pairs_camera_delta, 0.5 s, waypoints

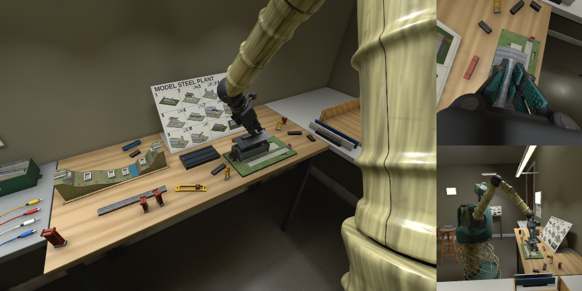R 150 -66 813, 48 50 72, 48 53 -70, 13. Base. Head -22 38. Camera 573, 0 -79 -61

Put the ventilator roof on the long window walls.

position x=+0 y=+11 z=+8 rotation rx=+0.1 ry=-0.2 rz=+0.1 grip=-5 | base forward=+0 left=+0 turn_left=+0.0
